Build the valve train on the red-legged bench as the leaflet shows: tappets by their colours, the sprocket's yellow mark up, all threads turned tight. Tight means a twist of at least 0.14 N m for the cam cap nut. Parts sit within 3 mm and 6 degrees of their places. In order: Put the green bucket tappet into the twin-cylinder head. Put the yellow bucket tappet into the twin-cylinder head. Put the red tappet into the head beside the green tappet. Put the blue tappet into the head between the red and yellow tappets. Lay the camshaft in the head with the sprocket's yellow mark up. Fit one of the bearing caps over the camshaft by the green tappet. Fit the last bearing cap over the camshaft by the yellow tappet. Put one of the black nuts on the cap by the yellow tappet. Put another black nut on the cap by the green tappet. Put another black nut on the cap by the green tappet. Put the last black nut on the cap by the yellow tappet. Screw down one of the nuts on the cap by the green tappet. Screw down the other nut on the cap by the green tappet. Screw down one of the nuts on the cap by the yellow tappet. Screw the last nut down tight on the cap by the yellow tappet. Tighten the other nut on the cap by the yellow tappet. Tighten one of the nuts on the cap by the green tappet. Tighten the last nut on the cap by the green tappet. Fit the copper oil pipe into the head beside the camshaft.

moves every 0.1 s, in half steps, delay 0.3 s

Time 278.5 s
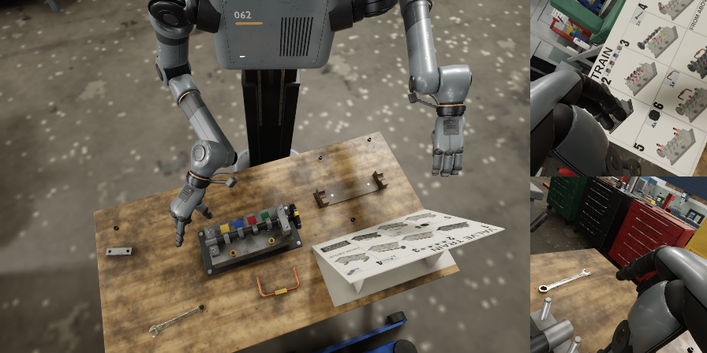C564 R446716306499593464426475438071t517487622i529605624m506544575r487541567e435682423 L624693348524594476520519596046t517484623i526422624m506422625r485422621e605636468

R394520479519546487500e509510430
R396522477522544490500e502504419
R398528477524542492500e496498412
R398534479525542494500e491492407
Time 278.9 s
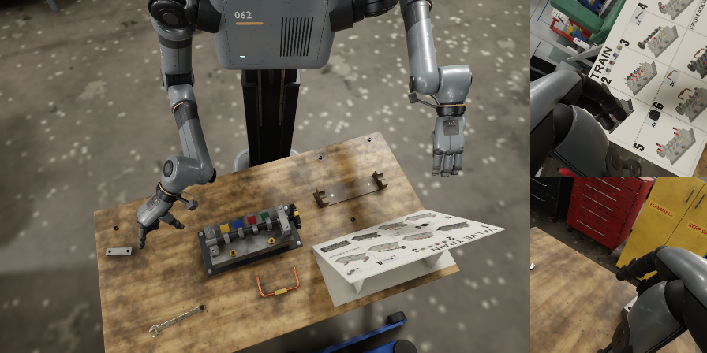C564 R422719303500596472407490465071t517487622i529605624m506544575r487541567e437684412 L624693348524594476520519596046t517484623i526422624m506422625r485422621e605636468

R398546479525540496500e485484404
R406556479523534498500
R431556486516522501500
R461550493508510501500
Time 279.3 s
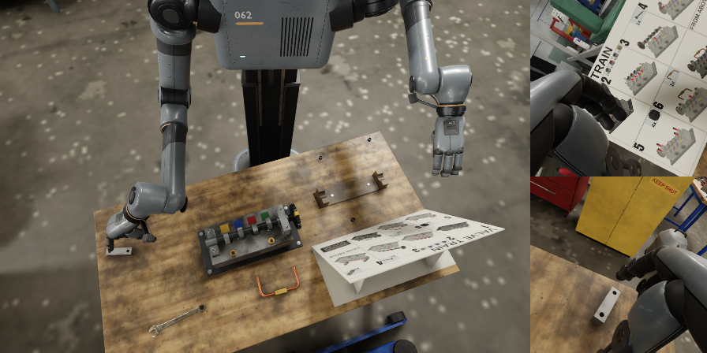C564 R400726299500599490400500496071t517487622i529605624m506544575r487541567e435683393 L624694348524594476520519596046t517484623i526422624m506422625r485422621e605636468

R482530499
hold
hold
hold
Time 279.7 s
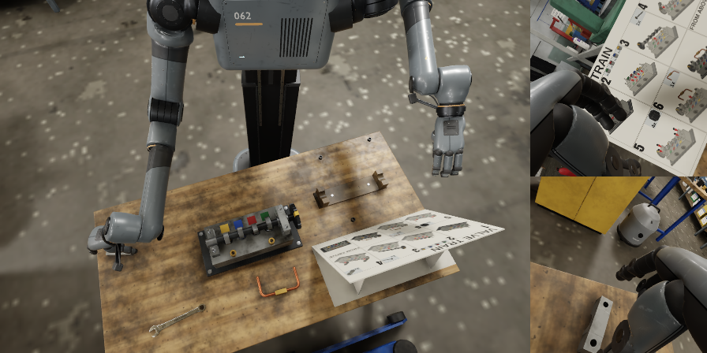C564 R388737297500600500400500510071t517487622i529605624m506544575r487541567e434680383 L624693347524594476520519596046t517484623i526422624m506422625r485422621e605636468

R495522507502502500500
R489544514
R487552516500502500500
R489546514500502500500
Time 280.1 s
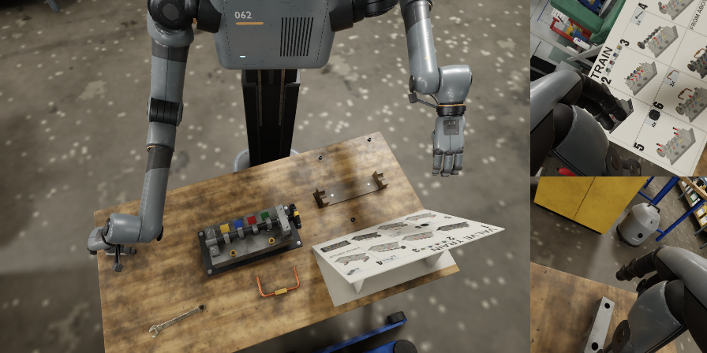C564 R387738297500600499400500510071t517487622i529605624m506544575r487541567e433679382 L624693348524594476520519596046t517484623i526422624m506422625r485422621e605636468

R495538507
R500532502
R500520500
hold
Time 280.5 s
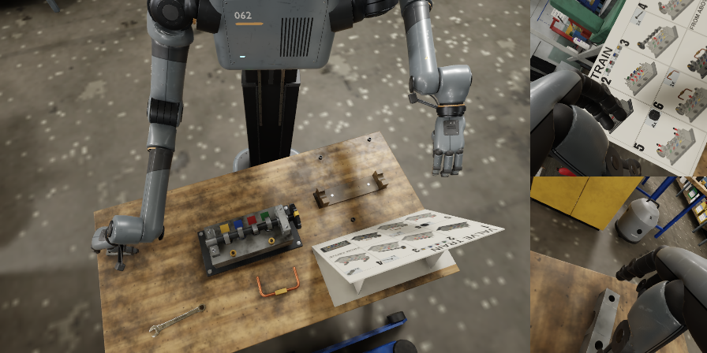C564 R384748300500600501401500512071t517487622i529605624m506544575r487541567e434679382 L624693348524594476520519596046t517484623i526422624m506422625r485422621e605636468

hold
Rt500505502i500498501
Rt500507502i500496502
hold
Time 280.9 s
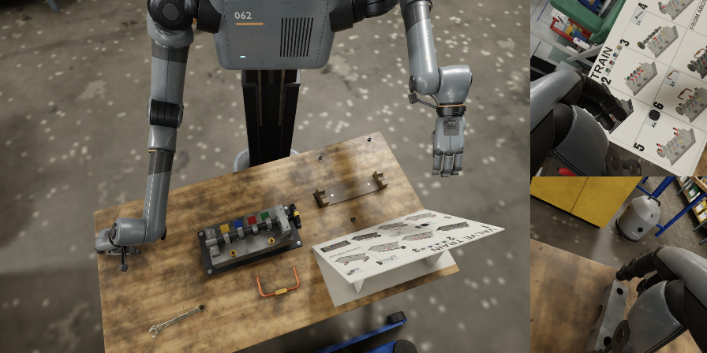C564 R385752300500600501401500512071t517487622i529605624m506544575r487541567e434679381 L624694347524594476520519596046t517484623i526422624m506422625r485422621e605636468

Rt500505501i500495501
Rt500505500i500496500
Ri500498500
Rt500499500i501504499
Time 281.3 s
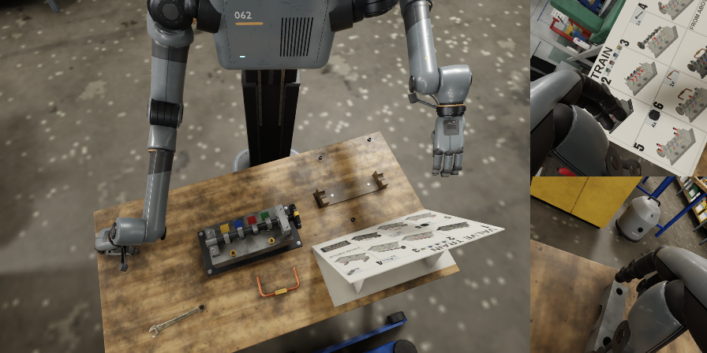C564 R384752300500600500401500512062t517493624i529601625m506544575r487541567e434679381 L624693348524594476520519596046t517484623i526422624m506422625r485422621e605636468

Rt500505501i501500500m500500499r500500499
Rt500512502i500493501m500500497r500500497
Rt500517502i499487502
Rm500500497r500500497
